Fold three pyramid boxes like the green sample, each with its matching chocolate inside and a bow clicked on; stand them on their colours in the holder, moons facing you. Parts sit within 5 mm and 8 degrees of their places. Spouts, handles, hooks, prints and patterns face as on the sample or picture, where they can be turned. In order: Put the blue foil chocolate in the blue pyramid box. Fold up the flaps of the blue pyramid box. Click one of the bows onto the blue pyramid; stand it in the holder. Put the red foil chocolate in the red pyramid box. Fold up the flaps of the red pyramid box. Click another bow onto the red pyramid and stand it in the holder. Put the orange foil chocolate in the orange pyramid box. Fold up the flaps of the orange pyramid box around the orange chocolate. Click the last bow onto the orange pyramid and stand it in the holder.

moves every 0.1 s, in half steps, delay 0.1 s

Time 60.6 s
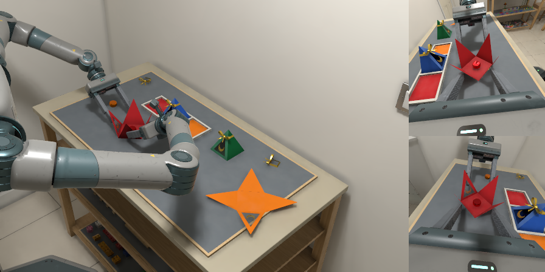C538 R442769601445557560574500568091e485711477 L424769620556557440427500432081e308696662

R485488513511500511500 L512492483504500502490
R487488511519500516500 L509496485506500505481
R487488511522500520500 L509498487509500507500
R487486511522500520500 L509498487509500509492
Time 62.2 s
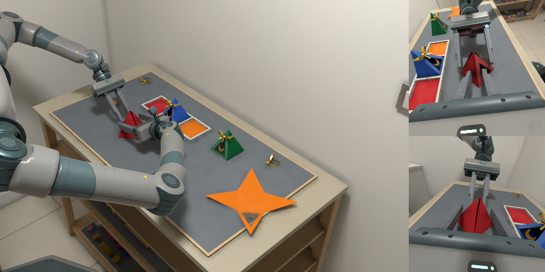C538 R431767612435531570574500568084e474733480 L428770615550567445427500432032e315697663

R489504509 L500498498
R491502507
hold
R496500502
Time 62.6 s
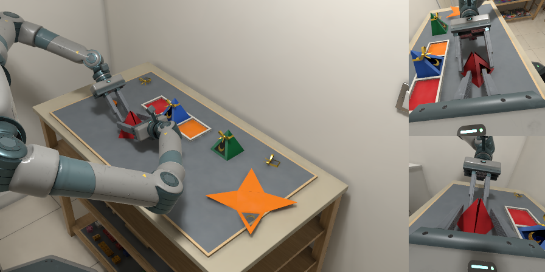C538 R430768614435531570574500568081e473734482 L428770615550567445427500432032e315697663

hold
hold
hold
L496492502
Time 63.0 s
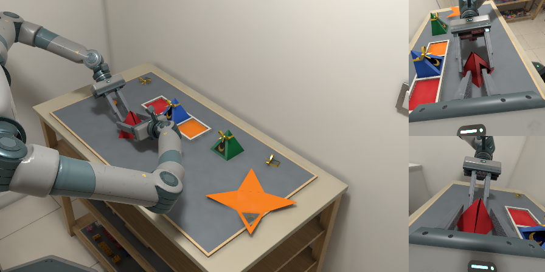C538 R429768614435531570574500568081e472734483 L428770615550567445427500432032e315697663

L491484505
L483468514
L475454526
L470440541500496504500
